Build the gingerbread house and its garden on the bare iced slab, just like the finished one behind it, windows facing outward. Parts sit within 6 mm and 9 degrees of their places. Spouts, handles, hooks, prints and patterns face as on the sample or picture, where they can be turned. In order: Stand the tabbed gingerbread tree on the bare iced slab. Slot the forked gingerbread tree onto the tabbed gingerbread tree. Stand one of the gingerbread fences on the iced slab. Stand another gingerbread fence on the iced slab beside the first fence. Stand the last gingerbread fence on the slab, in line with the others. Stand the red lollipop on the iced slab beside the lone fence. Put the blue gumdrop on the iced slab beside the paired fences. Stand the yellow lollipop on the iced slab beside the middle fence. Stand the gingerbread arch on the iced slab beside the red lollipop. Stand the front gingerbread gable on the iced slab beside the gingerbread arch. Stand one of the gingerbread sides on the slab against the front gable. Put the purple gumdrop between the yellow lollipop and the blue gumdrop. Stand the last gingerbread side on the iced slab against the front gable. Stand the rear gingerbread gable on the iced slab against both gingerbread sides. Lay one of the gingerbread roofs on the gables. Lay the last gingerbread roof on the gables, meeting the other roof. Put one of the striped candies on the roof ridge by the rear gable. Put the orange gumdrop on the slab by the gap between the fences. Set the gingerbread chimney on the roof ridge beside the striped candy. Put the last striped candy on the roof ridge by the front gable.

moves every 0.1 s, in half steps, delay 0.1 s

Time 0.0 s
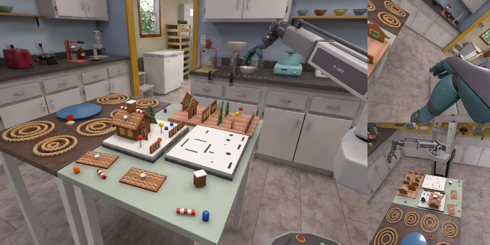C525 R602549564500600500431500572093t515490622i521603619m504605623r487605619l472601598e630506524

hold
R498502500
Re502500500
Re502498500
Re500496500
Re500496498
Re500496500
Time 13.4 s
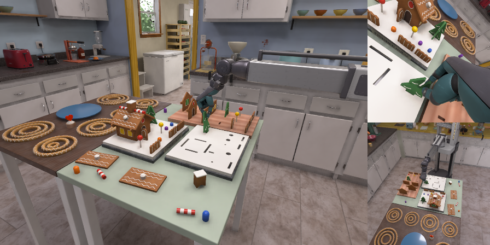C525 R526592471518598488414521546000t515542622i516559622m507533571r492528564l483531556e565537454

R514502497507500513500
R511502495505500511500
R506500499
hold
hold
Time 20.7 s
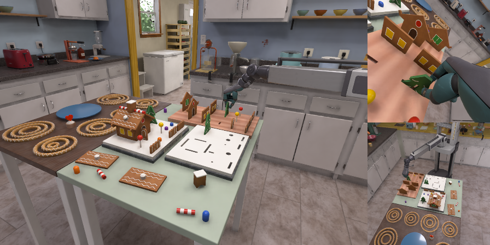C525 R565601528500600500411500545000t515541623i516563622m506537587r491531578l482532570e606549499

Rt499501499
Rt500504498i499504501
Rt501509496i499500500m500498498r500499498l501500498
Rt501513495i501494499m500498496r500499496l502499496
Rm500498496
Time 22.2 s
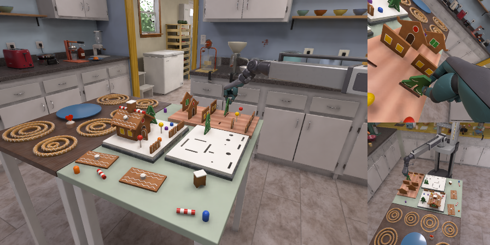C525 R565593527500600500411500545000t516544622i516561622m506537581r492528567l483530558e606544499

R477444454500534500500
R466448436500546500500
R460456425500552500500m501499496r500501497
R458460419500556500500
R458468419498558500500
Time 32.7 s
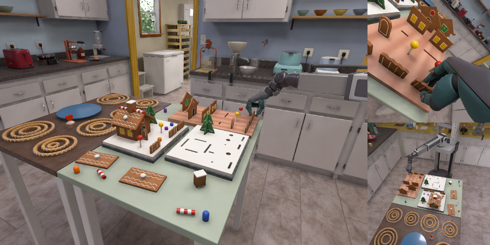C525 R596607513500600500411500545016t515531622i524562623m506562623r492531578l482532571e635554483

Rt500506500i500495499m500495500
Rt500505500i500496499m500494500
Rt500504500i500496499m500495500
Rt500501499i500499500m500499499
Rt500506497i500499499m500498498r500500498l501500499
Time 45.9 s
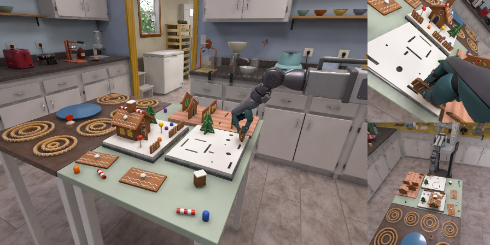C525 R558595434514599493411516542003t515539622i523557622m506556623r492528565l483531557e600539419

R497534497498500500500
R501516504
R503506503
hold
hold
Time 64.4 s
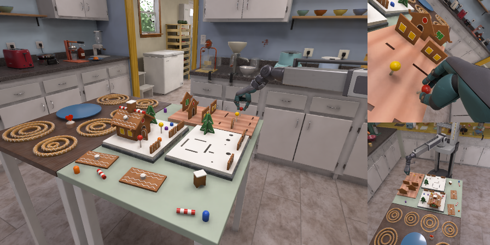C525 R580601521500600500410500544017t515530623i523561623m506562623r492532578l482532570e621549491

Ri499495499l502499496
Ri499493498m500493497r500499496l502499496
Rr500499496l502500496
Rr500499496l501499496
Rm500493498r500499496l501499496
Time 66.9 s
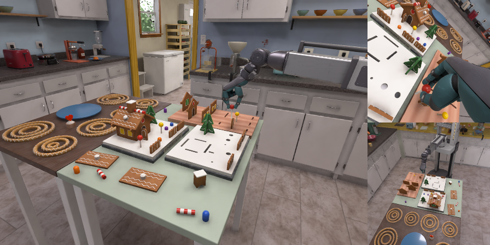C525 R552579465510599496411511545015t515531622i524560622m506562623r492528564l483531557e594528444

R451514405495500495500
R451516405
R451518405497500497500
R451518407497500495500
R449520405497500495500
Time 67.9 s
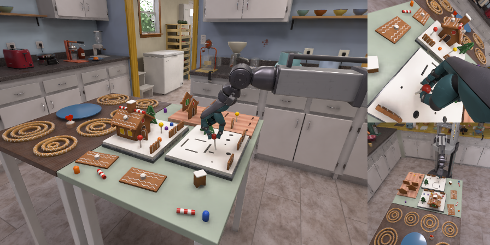C525 R525591412520598492413521544015t515531622i524560622m506562623r492528564l483531557e565536400

R482524467
R490516486
R497506497
hold
hold
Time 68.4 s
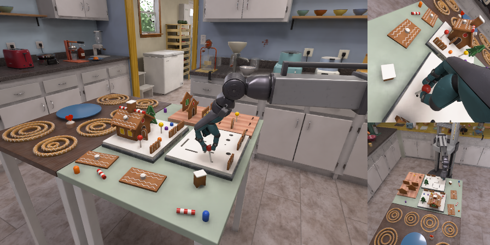C525 R522595405521597491413523544015t515531622i524560622m506562623r492528564l483531557e562539396

hold
hold
R501498504
hold
Rt502512497m499492497
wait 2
R508502508500500502500
R516504515501500506500
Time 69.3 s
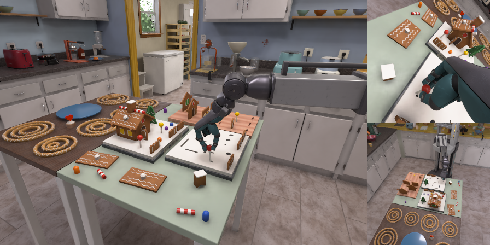C525 R522595405521597491413523544015t516531622i524560622m506561623r492528564l483531557e562539396

R511506512
R504506507
R499504504t500512496m500494497
R499504502
R499504502
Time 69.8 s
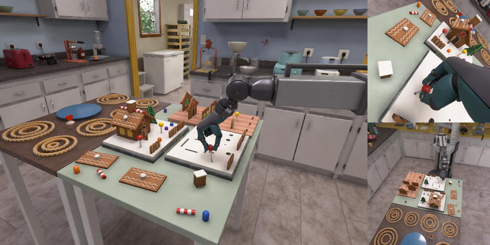C525 R523596407518598492412520544015t516531623i524560622m506561623r492528564l483531557e565541397

R499504502500500502500
R504506501503500505500
R508506500504500509500
R508506500
hold
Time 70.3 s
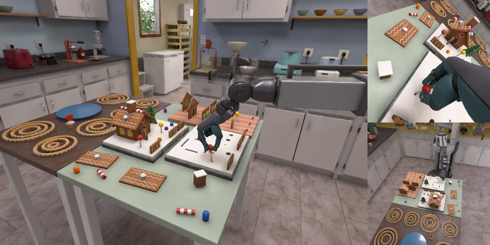C525 R524596406515599493412516544015t516531622i524559622m506561622r492528564l483531557e567542396

Rt499512496m500495498
hold
R500504502
R498498500500500498500
R493490497499500494500
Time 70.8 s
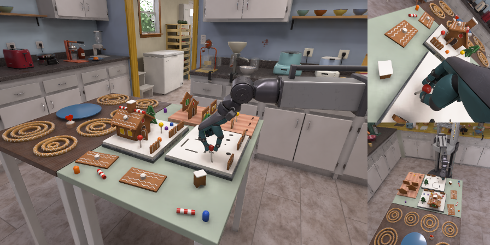C525 R524596406514599494412515544014t515531622i524559622m506561622r492528564l483531557e568542396

R488490495498500492500
R488492493498500490500
R493496496498498492500
hold
hold
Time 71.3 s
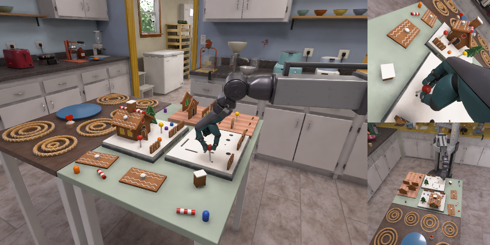C525 R522595405520598493413522544015t515531622i524559622m506561622r492528564l483531557e562539395

hold
R504502509495500497500
R510504514492500492500
R509504512
R504504507497500497500
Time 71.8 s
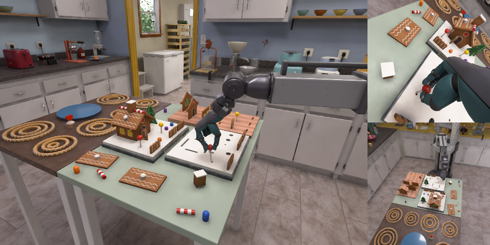C525 R523595406524596490413526542015t515531622i524559622m506561622r492528564l483531557e561539398

R501504504
R499504504
R499504504
R499504504
R499504502
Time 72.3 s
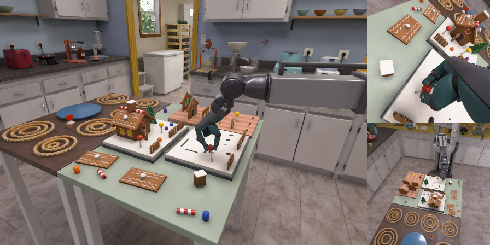C525 R523596407525596489414527542015t515531622i524559622m506561622r492528564l483531557e561540399

R499504502
R504504499503500503500
R508502498506500509500
hold
R502500501501500504500
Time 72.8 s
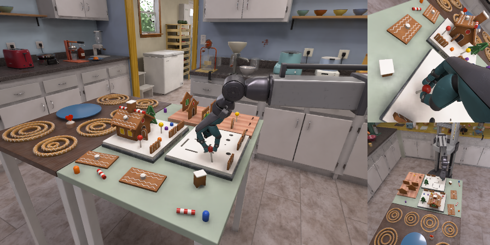C525 R523597406522597491413524543015t515531622i524559622m506561623r492528564l483531557e563541398

hold
hold
hold
hold
R506502501504500507500
R512504497508500515500
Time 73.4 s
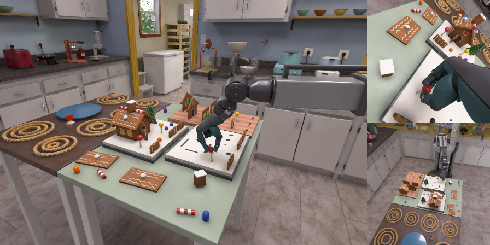C525 R523598406521597492412522543015t515531622i524559622m506561623r492528564l483531557e564541397

R512508497508502515500
R510510498505500513500t500509497i499497499m500496498
Rt500503499i500499500m500499500r500500499
R502500501t500499500i500501500m500501500r500500501
Rr499500500
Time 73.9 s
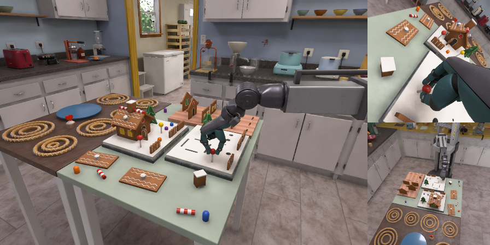C525 R525599405510599497411510544015t515530622i524560622m506562623r492528564l483531557e571545394

Rt500499500i500501500m500501500r500500499
Rt500499500i500501500m500501500r500500499
Rt500497500i500503501m500503500
Rt500494500i500509501m500507500r500500503l500500503
Rt500492500i500512500m500509500r499501506l500500504
Rt500495500i500510500l500500509
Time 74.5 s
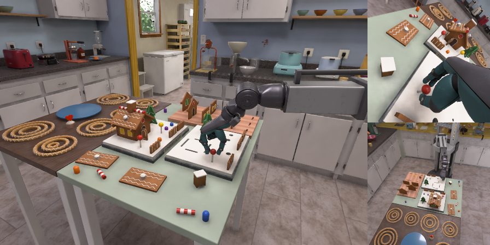C525 R525599405510599497411511544027t515525622i524566623m506568623r492528567l483531558e571545394

Rl500500505
Rr500501503l500501508
R500496500r500501503
R499482494r500501503l500501506
R498468482500502502500r500501503l500501502
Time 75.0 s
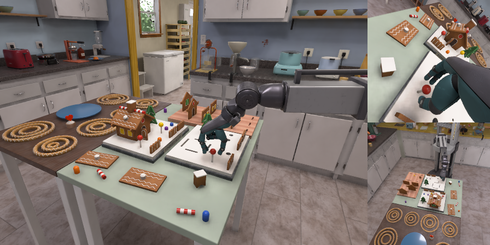C525 R525599405510599496411511544037t515521622i524574623m506573623r492530575l482531567e571545394

R492470450501504504500i500499500r500501502l500501502
R484482415501504504500t500502500i500497500m500499500l500501502
R479496396501504504500t501505499m500498500
R481504394501504506500t500502500m500499500
R481512394501504506500
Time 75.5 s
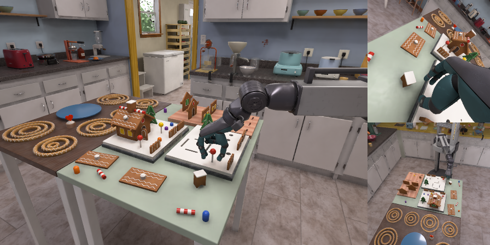C525 R522594386507600497412507547033t515524622i524571623m506572623r492532578l482532570e570541379

R481516394501504506500
R481520395501506506500
R482524397501506506500
R483530412501504504500
R485532428501502504500
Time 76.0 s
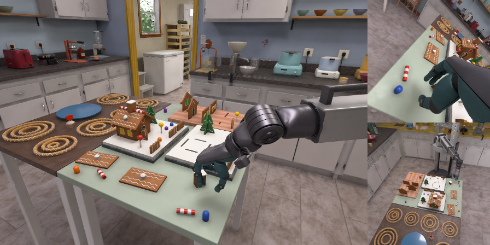C525 R517599358501600500414501551033t515523622i524571623m506572623r492532578l482532570e567546353

R491530455
R496526476
R499516494
R500506500
hold
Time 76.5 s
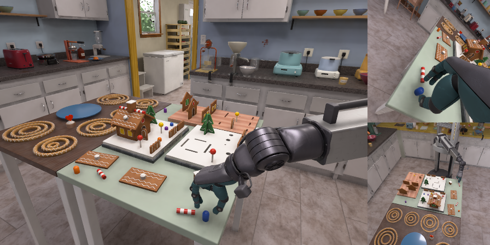C525 R515606349500600500414500552033t515523622i524571623m506572623r492532578l482532570e565552342

hold
R500514502t500501500i500498500m500499500
R499528502t500502500
R499530502t501507498i499496499m500497499r500499497l501500499
R500524502t500501500i500499500m501500500r500499500l500500501
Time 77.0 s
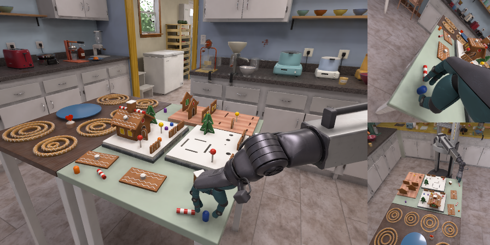C525 R515611348500600500414500552029t515526622i524569623m506571623r492532578l482532570e565557342

R500514502t500504499i500498500m500498500r500499499l501500500
R500504502t500498501i500501501m500500501r500500501l500500501
Ri500501500m500499500
Rt500500501i500498500m500499500
Rt500504500i500494499m500495500
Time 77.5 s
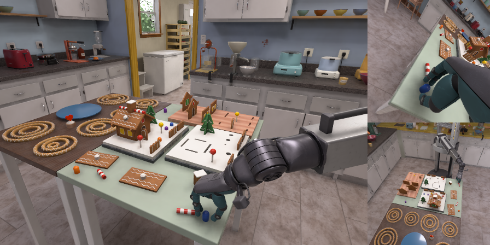C525 R515612348500600500414500552027t515526622i524568623m506569623r492531578l482532570e565558342

Rt500505500i500493500
Rt500505500i500494500m500495500
Rt500505500m500495500
Rt500505500i500496499m500495500
Rt500505500i500495499m500495500
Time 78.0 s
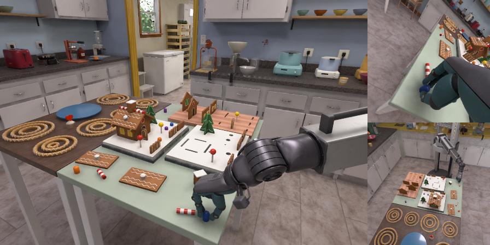C525 R515612348500600500414500552014t515532622i524561623m506562623r492531578l482532570e565558342

Rt500501499i500501500m500499499
Rt500506498i499499500m500498499r500500499l501500500
Rt501510496i499497499m500496498r500499496l501499497
Rt501508497l502499496
Rt501506498r500499496
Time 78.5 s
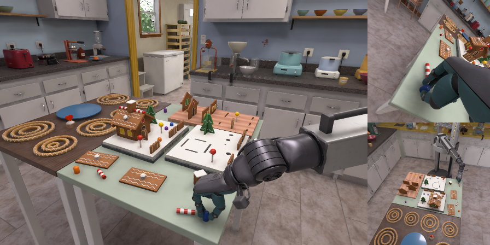C525 R515612348500600500414500552011t515535622i524560622m506561623r492531576l482531568e565558342

Rr500499496l502499496
Rr500499496
Rt500506498r500499496l501500497
R500496502r500499496
R501484504t500507498r500499496l500501498
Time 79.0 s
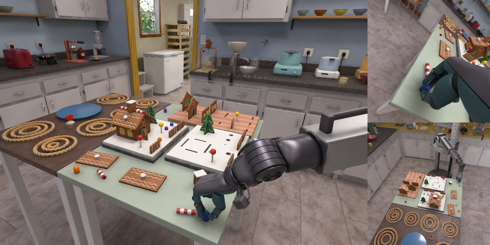C525 R515612348500600500414500552012t515534622i524560622m506561623r492529572l483530563e565558342

R501468506r500500496
R507450523l500500498
R515440544r500500497
R523444571498500499500
R530452592497498497500
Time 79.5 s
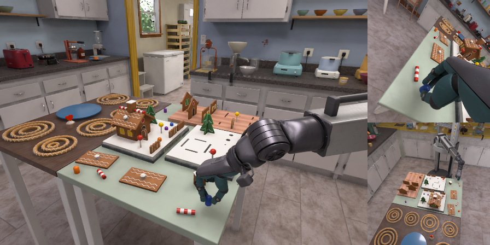C525 R517601354500600500414500552011t515534622i524560622m506561623r492529568l483531560e567550346

R534462601499498494500
R537470604499498496500t501508497i499496499m500495498r500500497
R538476606499498496500t501509497l501501499
R538480606499498496500
R538486606499498496500i499495499r499500497l501500499
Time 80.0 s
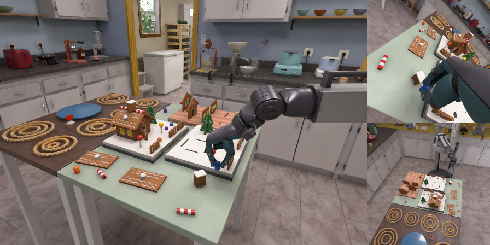C525 R528592384504600498413505550011t515534622i524560622m506561623r492529566l483531558e577540373

R538488606499498496500
R536490609499498496500
R536494609499498496500
R538498606499498496500
R540500608499498496500
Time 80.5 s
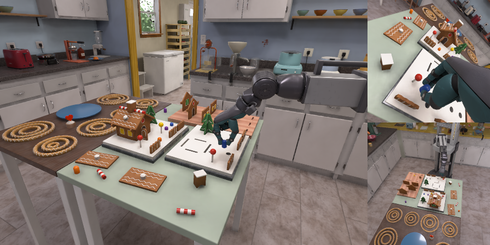C525 R537590412508600496412508547011t515534622i524560622m506561623r492529565l483531557e584538398

R538502608499498496500
R538506608499498494500
R538510606501498494500
R538516606501498496500
R537522604499498496500
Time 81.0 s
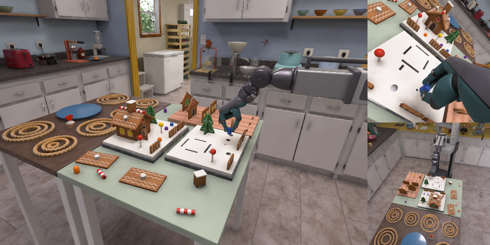C525 R546592437512599496412512546011t515534622i524560622m506561623r492529565l483531557e589538417

R537528602499498496500
R531536587
R524542566500498498500
R514540540
R507532519
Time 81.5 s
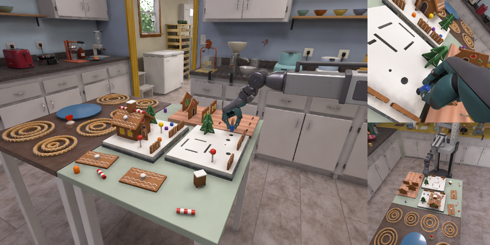C525 R554601459514599495411515544011t515534622i524560622m506561623r492529565l483531557e594544438

R504518507
hold
hold
hold
hold
R499502494
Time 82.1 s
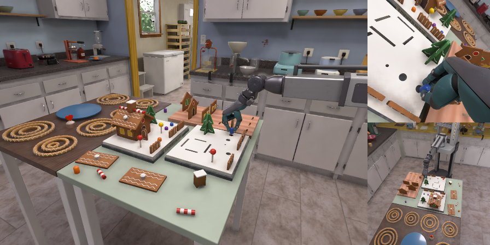C525 R555604460514599495411515544011t515534622i524560622m506561623r492529565l483531557e595548440

R500504490
R500506492
R498506500
R497506503
R497504505
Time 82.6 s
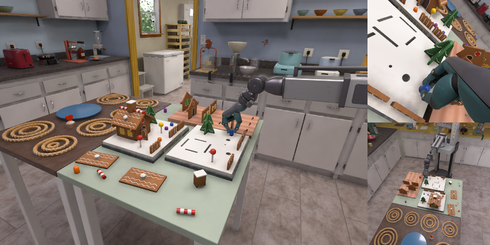C525 R554605459514599495411515544011t515534622i524560622m506561623r492529565l483531557e594549439

R499504504
R499504502500500502500
R502504501504500507500
R506504499507500513500
R506502499505500511500
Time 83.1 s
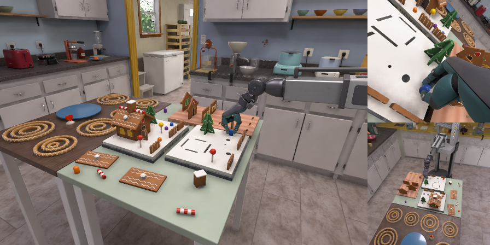C525 R554607459510600498411510544011t515534622i524560622m506561623r492529565l483531557e596551438

R502500501
Rt502508498m499494498
hold
hold
hold
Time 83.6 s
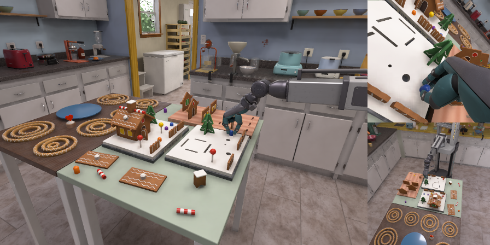C525 R554607459507600498411507544011t516534622i524560622m506560623r492529565l483531557e598552437

R502502501503500505500
R504504499506500509500
R506506499505500511500t500509497i500496499m500497498
R506504499505500511500t500507498i500497500m500497499l501500500
Rt500502500i500499500m500499500r500500499l501500500
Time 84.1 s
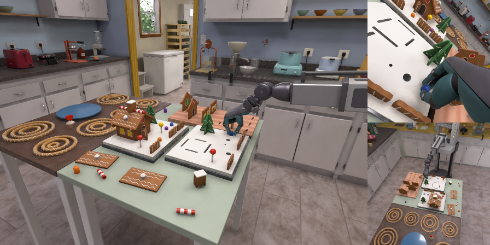C525 R555608458501600502410500544011t516534622i524559622m506560622r492529565l483531557e601554435

Rt500499500i499500500m500499500r500500501l500500501
Ri499500500m500500499r500500501l500500501
Rt500499499i500501500m500501499r499500500
Ri500502500r500500499
R500500502500500502500t501497500i500504500m500503500
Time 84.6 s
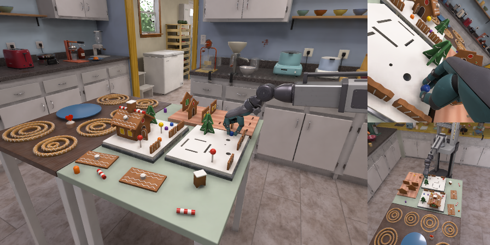C525 R555608458499600503410498544014t516532622i524561623m506561622r492528565l482531558e602554434

Rt500494500i500508500m500507500r500500503l500500502
Rt499492500i500510500m500510500r500501506l501499505
Ri500507500l500501506
Rl500501505
Rr499501503l500501503
